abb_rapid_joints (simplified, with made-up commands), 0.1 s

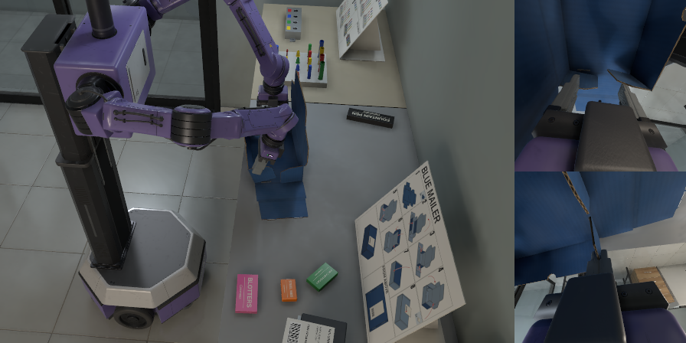R joints 101 21 56 80 -32 -92 69, 488 -118 68, -32 -3 -95, 9 -100 1, 5. L joints 124 8 28 92 -27 -53 -31, 519 121 79, -1 0 -100, -100 -6 1, 74. Torso joints 754. Base. Camera 552 -1223 1175, -4 70 -71, 100 7 2
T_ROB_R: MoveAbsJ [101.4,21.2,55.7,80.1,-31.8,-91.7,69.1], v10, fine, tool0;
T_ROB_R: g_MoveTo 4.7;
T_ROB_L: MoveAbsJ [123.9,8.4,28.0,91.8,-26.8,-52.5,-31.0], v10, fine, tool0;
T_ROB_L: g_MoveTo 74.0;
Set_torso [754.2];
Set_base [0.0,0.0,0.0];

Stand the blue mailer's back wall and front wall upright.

T_ROB_R: MoveAbsJ [99.3,19.1,56.0,75.5,-31.3,-92.9,65.8], v200, fine, tool0;
T_ROB_R: g_MoveTo 0.0;
T_ROB_L: MoveAbsJ [120.8,9.5,30.0,86.8,-21.1,-60.6,-32.5], v200, fine, tool0;
T_ROB_L: g_MoveTo 73.7;
Set_torso [753.4];
